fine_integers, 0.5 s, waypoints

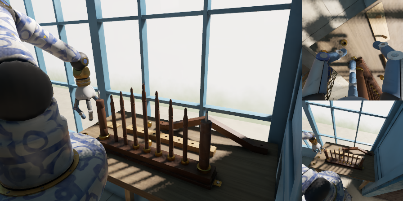R 455 308 100, 2 -1 -100, 50 -86 1, 58, tips 0 -25 147, 55 32 147, -20 12 147. Base. Camera -115 -400 473, 79 51 -34, 53 -85 -4
45452,30818,9998,30230,8189,233,5843,0,-2478,14683,5474,3184,14697,-2023,1203,14678,0,0,0

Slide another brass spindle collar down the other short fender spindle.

43951,32922,4454,30204,8103,517,5890,0,-2531,14685,5492,3204,14694,-1998,1210,14686,4,7,1
